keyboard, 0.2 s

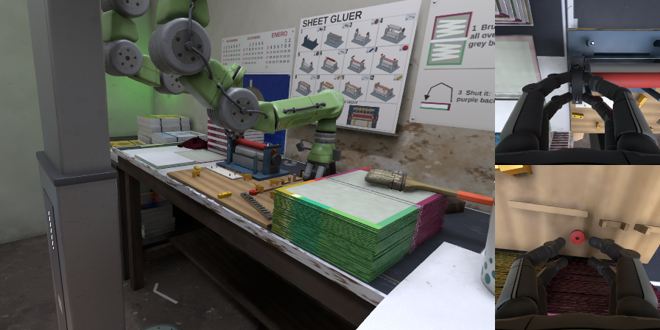R 230 288 861, 0 100 0, 66 0 75, 34, tips 19 -25 147, 18 25 147, -18 25 147, -18 -25 146. L -45 198 1278, 2 100 2, 64 0 -77, 12, tips 19 13 146, 18 -15 146, -18 -14 146, -18 14 146. Base. Camera 1185, 1 25 97, 100 -5 0

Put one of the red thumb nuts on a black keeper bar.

L> x12
